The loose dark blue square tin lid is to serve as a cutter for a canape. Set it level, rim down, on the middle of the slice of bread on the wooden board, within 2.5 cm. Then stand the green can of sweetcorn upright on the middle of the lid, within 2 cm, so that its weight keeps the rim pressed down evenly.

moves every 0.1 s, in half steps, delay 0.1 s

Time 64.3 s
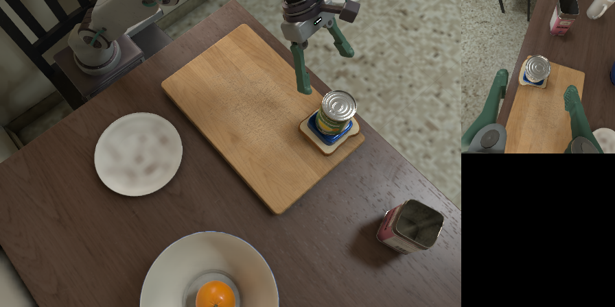C571 R544664348541580456427500432100

hold
hold
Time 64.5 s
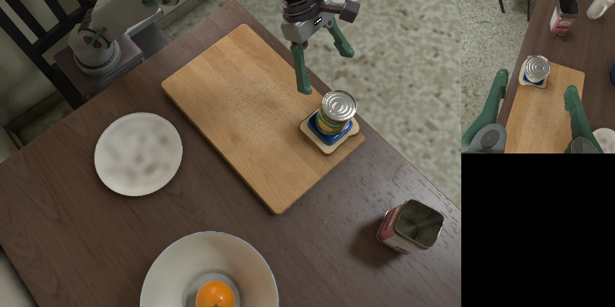C571 R544664348541580456427500432100

done
